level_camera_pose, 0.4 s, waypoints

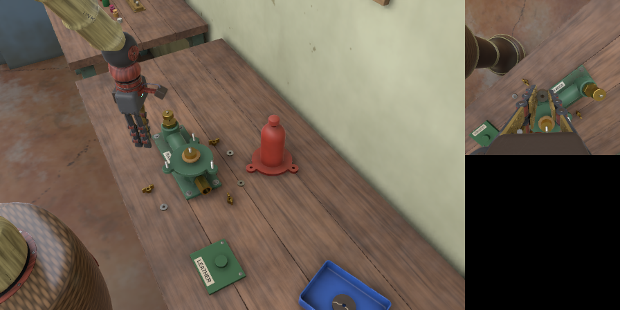R -272 742 790, 0 100 1, 16 -1 99, 23. Camera 902, -3 72 69, 100 3 0
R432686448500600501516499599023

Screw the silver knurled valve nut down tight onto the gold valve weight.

R454683446500600500450500587014
